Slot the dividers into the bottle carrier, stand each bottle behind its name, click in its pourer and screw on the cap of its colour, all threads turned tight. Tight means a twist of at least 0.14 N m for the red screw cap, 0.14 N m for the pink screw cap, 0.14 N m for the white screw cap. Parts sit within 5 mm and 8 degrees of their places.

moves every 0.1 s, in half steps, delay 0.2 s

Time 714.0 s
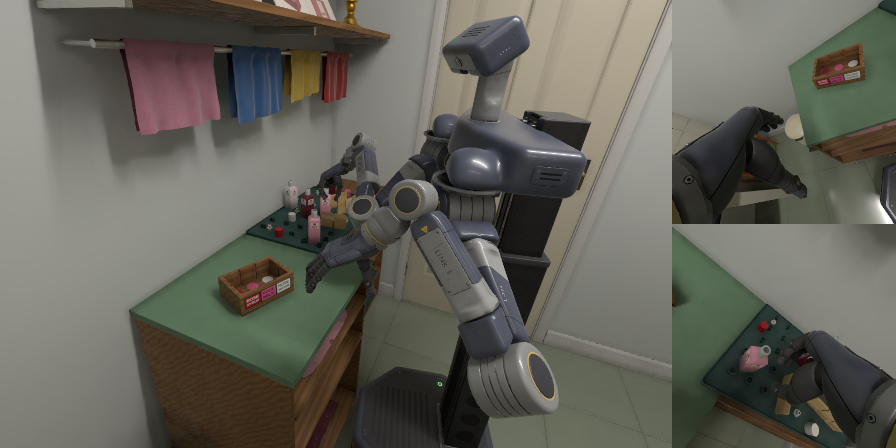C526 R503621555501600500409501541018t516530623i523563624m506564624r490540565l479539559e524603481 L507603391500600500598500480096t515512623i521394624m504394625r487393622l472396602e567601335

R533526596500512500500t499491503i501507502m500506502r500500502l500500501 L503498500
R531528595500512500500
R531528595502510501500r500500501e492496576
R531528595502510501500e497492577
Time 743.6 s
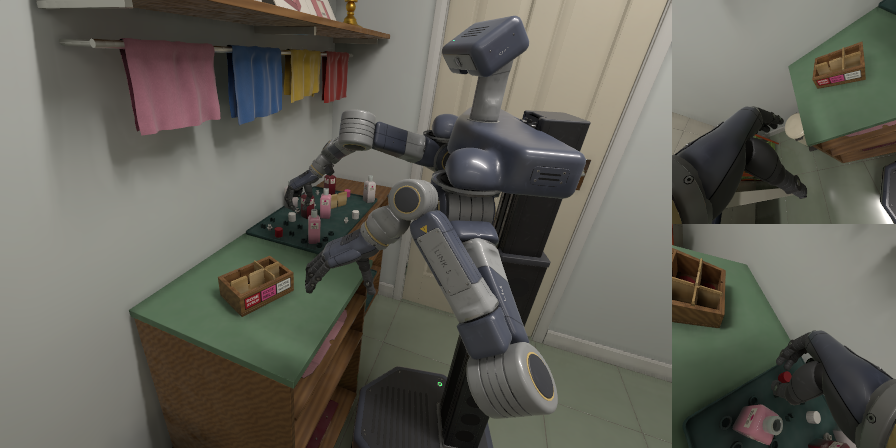C526 R474624541495600500401495488024t515527625i524566626m506567625r490541566l478539560e515543482 L508603390500600500598500481096t515512623i521394624m504394625r487393622l472396602e567601335

R545498600500530497500e485508560
R545498600500530497500e488510562
R543498599501530498500e491510565
R543496599501530498500e494510565
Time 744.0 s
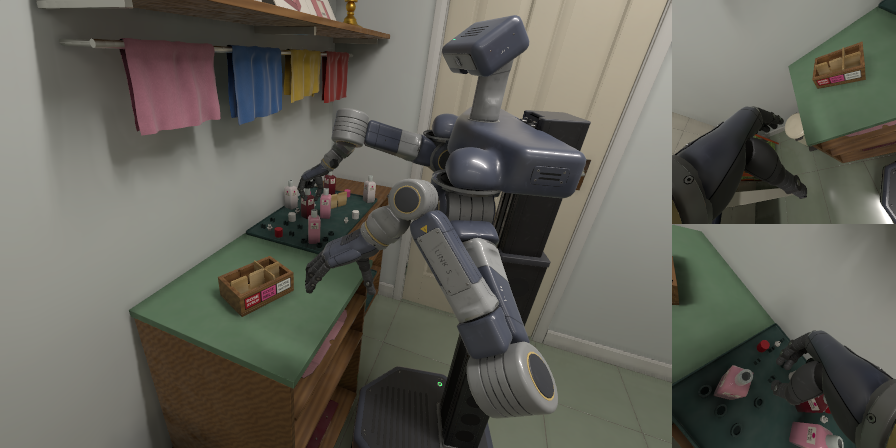C526 R484624563497600501401497512024t515527625i524566626m506567625r490541566l478539560e512545495 L508603390500600500598500481096t515512623i521394624m504394625r487393622l472396602e567601335

R545496600498530499500e497510567
R545498600498530499500e500514570
R545498600501530498500e504514568
R545496600501530498500e507516565
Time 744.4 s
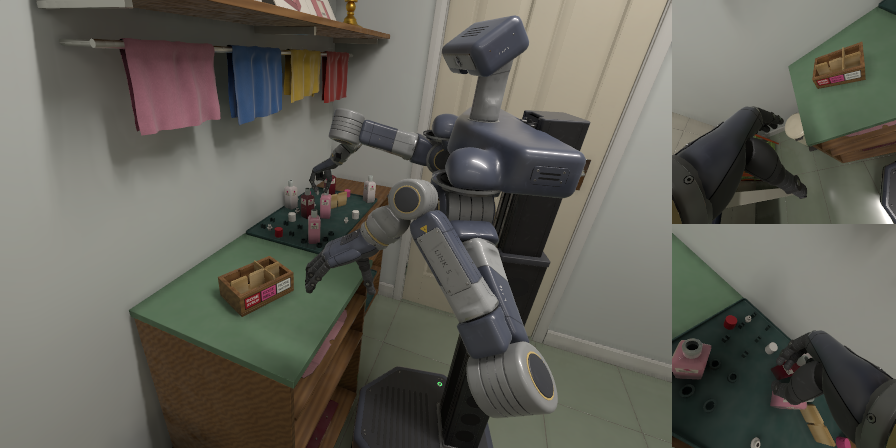C526 R493623585498600501406498535024t515527625i524566626m506567625r490541566l478539560e512547511 L508603390500600500598500481096t515512623i521394624m504394625r487393622l472396602e567601335

R543496599498532499500e512516568
R545498598498532499500e516516569
R546500599501530498500e518520566
R545506598503530500500e521526566
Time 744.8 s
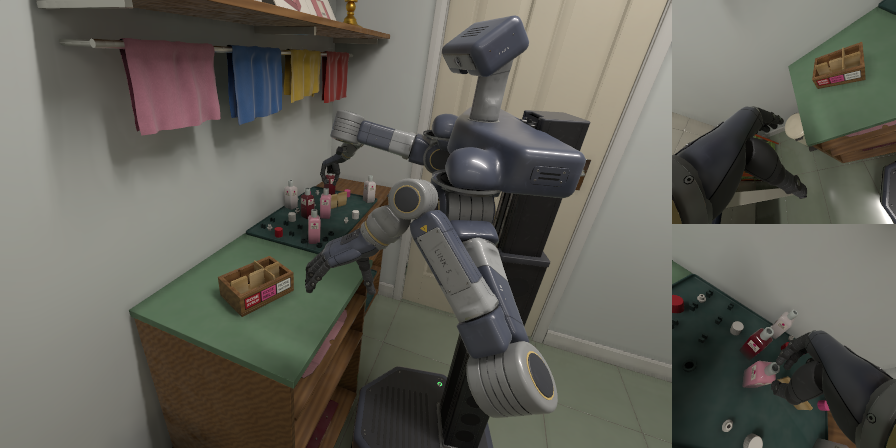C526 R502623608500600500417500556024t515527625i524566626m506567625r490541566l478539560e514550526 L508603390500600500598500481096t515512623i521394624m504394625r487393622l472396602e567601335

R541520595502530501500e526532567
R539540585502526501500e528540564
R532564569500522500500e529548557
R522574546500516500500
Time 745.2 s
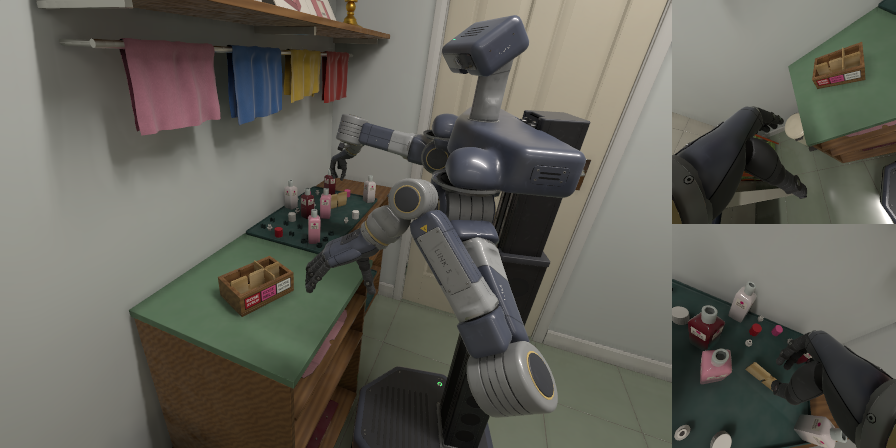C526 R512626629500600500432500573024t515527625i524566626m506567625r490541566l478539560e520557541 L508602390500600500598500481096t515512623i521394624m504394625r487393622l472396602e567601335

R511564522
R503542505
R501518498
hold
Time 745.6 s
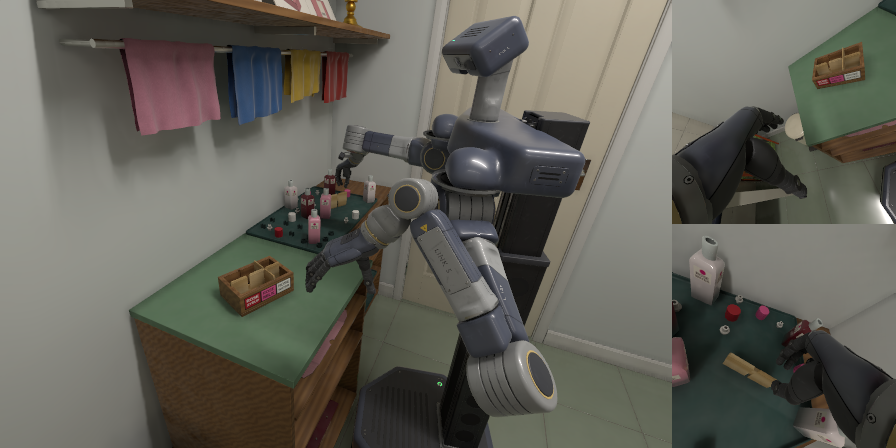C526 R515641638501600499439501579024t515527625i524566626m506567625r490541566l478539560e524566548 L508602391500600500598500481096t515512623i521394624m504394625r487393622l472396602e567601335

hold
hold
hold
hold
